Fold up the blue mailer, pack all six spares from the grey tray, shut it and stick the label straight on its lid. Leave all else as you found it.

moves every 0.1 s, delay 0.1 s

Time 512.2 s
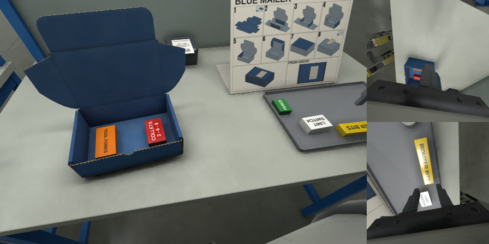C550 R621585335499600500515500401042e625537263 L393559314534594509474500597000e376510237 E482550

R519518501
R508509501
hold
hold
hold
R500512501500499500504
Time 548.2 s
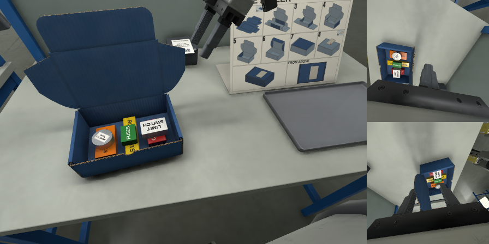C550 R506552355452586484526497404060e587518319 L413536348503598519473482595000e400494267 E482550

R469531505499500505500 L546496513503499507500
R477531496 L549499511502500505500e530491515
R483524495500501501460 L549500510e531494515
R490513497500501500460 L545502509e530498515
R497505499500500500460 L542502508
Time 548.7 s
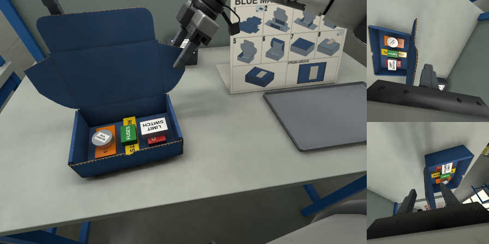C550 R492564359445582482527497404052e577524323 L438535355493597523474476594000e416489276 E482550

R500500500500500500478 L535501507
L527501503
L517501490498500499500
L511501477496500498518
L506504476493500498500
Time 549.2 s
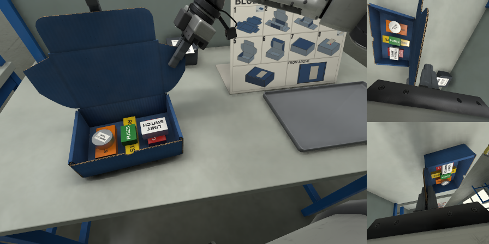C550 R491566359445582482527496404003e577524323 L455535356494597522474478594000e426489280 E482550

L505510482490500497535
L504518489487500497500
L502524493487501497518
L501529496489501497500
L500529497491500498500
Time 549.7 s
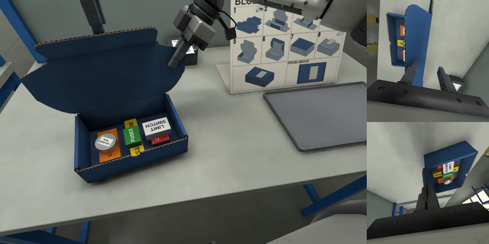C550 R491566359445582482527498404003e577524324 L458540348499600505473495596055e425492281 E482550

L499530499
L499528500
L499525499
L499524499500501501482
L498521502
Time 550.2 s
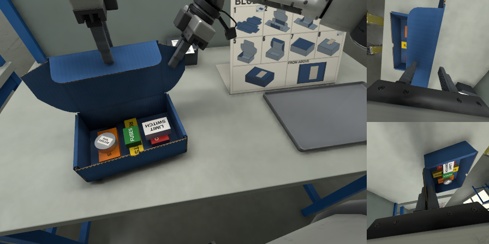C550 R491566359445582482527497404003e577524324 L458552346502600496473504596055e424498284 E482550

L498518505500500500471
L498512508
L498509506500500500490
L498505505
L499503502501500500497
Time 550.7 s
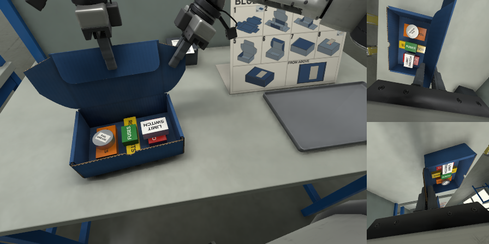C550 R491566359445582482526496404003e577524323 L457559348501600496473505596016e425502286 E482550

L499502502501500500500
L499501500500500500531
L500496499
L500490497
L500482497e501487495
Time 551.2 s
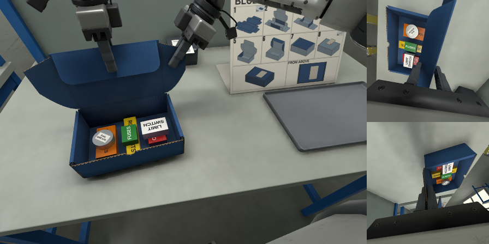C550 R491566359445582482526496404003e577524323 L457559348501600495473505596045e425502286 E482550

L500476498
L498471497
R499500500500500500540 L492467496501500500525
R499500500500500500540 L480468494
R500500500500500500521 L469473492500499500500
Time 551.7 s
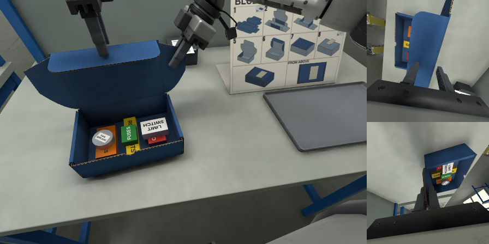C550 R491566359445582482526496404023e577524323 L456546346501600496473504596046e425495283 E482550

R504499501 L461483491502493498500
R508498503 L456491492504486497500
R511496504 L454499493506480496500
R513496505500502500500 L454503495507476495500
R515496506500511498500 L454506495508475494500e463501470
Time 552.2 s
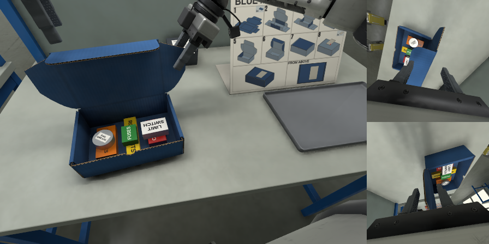C550 R495565360445582482526496404044e580524322 L433538342506600505452499588070e405492270 E482550

R517496508500521496500 L454508495508475494500
R519495509500526496500 L454508494508474494500
R521495510499527496526 L454509495508474495500
R521496511499527496500 L455512496508475495500
R520496511499528495500 L458517497508475495500
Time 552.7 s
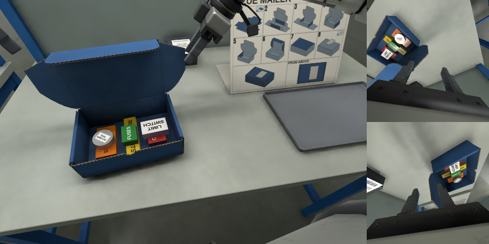C550 R504562365448585503486495401070e590520317 L408543339510597524417495555070e388495254 E482550

R518498512500528495500 L467526501508475494500
R516501513500527496500 L477532504508475494500e488510485
R513504513499527496500 L486533505507478495500
R511505513499527496500 L493529505505482497500
R507506511499527496500 L496525505503490498500
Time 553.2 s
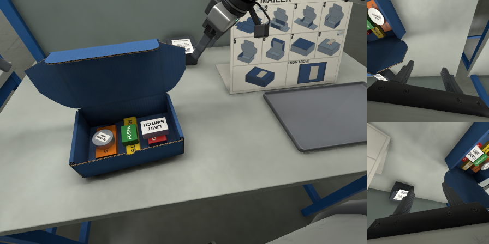C550 R513562371460589524443497418070e592517315 L395556340506592539402499517070e382500247 E482550

R505505510500526496500e490492505 L497520504
R503503505500516497500e492492503 L498511502e497508501
R501501501500506499500
hold
hold
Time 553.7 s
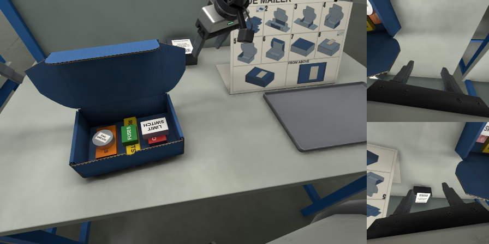C550 R515564375476590535418500442070e589514316 L394564342504591542400500508070e381504248 E482550

R490501496 L511500500
R481500491 L522500500500499500500
R483499485 L524500495
R490499481 L519499489
R495499478500499500500 L515499484
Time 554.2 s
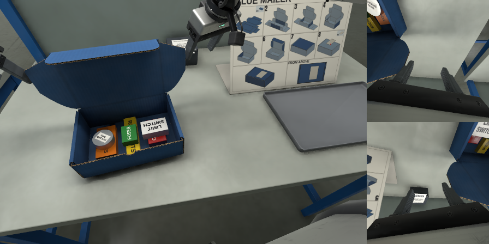C550 R510564371476591535418500442070e587514318 L401564341503591542400500507069e382502248 E482550

R494499476 L517499483e494504489
R493500477 L518500484e494505490
R495501479 L516501484
R494501479 L517500486
R491500481499498500500 L517500488500502500500
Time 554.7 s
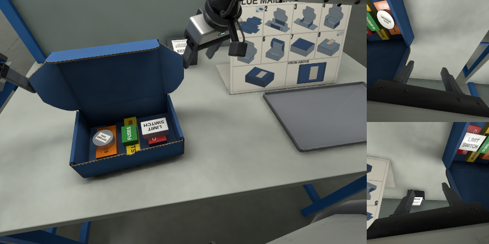C550 R508564360475590535419500442070e590513316 L408564332504590542400500508069e379503242 E482550

R486497488499488499500 L518497497499512500500
R481495495498477498500 L518495505497523501500
R478496499497467497500 L520496511495533502500
R475497500496461495500 L521497512494540502500
R474496501496456491500e464497515 L522496515492544505500
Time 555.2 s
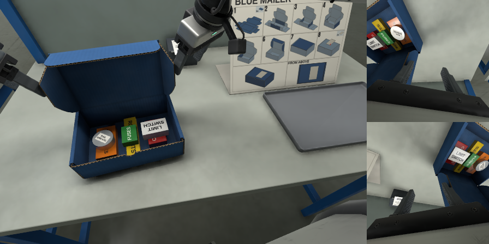C550 R500563355469592524440501420070e585513318 L417563331514592536407499537069e381504246 E482550

R473494502496454488500e452494516 L521494517491546508500
R476492502498455486500 L521492515491545511500
R480492500500459486496 L518492510492541513497
R488493495501473489500 L513493502495527510500e523491520
R496496493502488493484 L507497496498512507484
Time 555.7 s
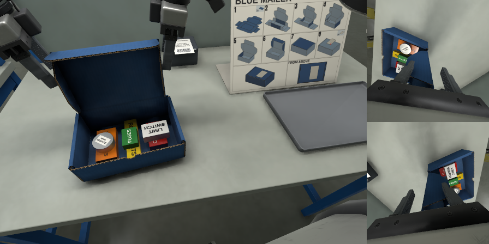C550 R488559355483599497516500401066e562510325 L428559339516599506463500593067e395504267 E482550

R499498493503496496500 L504498494500504505500
R498500493504499498487 L505499494502501504487
R501503489508501501500 L505503490508499503500
R501507483513502504500 L507507485513498504500
R503511478518501505500 L508511480518498505500
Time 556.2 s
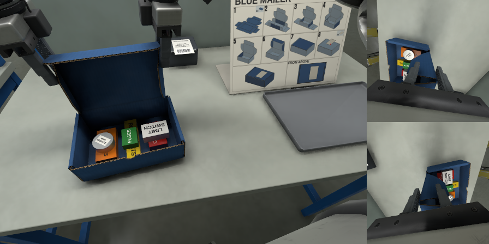C550 R487559351490599503528506404040e560508325 L430559335507599507474495597041e395500266 E482550

R503514477522501506500 L509514478522499506500
R504517475524501506500 L510517476524499507500
R504519474523501507507 L510518475523499506507
R504522473516501506500 L511522475516500503500
R504524473508501504505e500506502 L511524476509500500503
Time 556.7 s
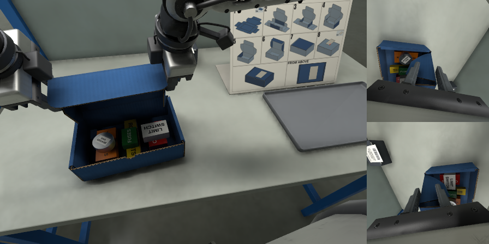C550 R490565340480589541525545414045e573507322 L433565323496589545477456587046e385498251 E482550

R505524474502499504500e502508501 L510524475504501497500
R506522475499498506500e510512500 L508522476502502495500e490513489
R507521479497497508500 L506521479502503492500
R506519483497496508500 L504518483502504491500
R503512490498497505500 L495511487501503494500e485524475
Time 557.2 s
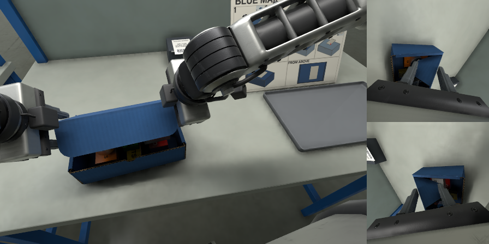C550 R494576327470584545523552418050e577513322 L437576311502584554477448582050e379505244 E482550

L486500491499501498528
R499501499499500501500 L487489492495499499500
R500501499 L495479491491499500500
L499469488489499500500
L502465486488499500500
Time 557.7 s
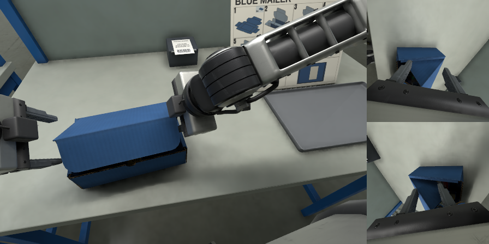C550 R494579325465583543523552418050e581516321 L433575305508587549476454586078e375509234 E482550

L515471490488498500500
L529481498488499500500e520470532
L538492505490499500500e525472541
L538499508493499500500e527480541
L533503507e523488534
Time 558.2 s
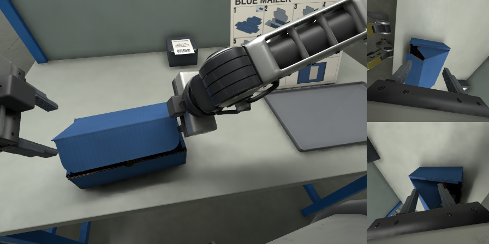C550 R494579324465583543523552418050e581516321 L446562303507596529474474593078e386495248 E482550

L525503506e518492524
L514502504
hold
hold
hold
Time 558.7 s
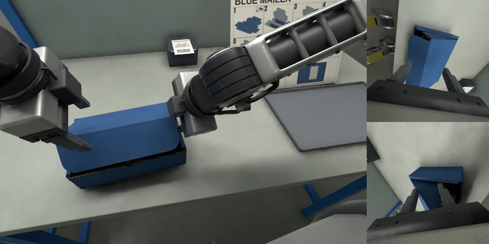C550 R494579324465583543523552418050e581516321 L455563305507596527474475593078e391492255 E482550

L500500500
L500502500
L499513498499500500500
L499525495498501500500
L499527497
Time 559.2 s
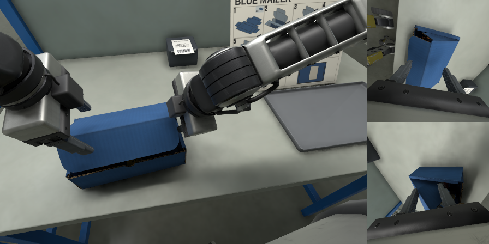C550 R494579324465583543523552418050e581516321 L455567305507596526474476594078e390493255 E482550

L499523502
L498518505502500500500
L497515506503500500500
L496514508503500501500
R501500501499500500500 L496513510502500501500
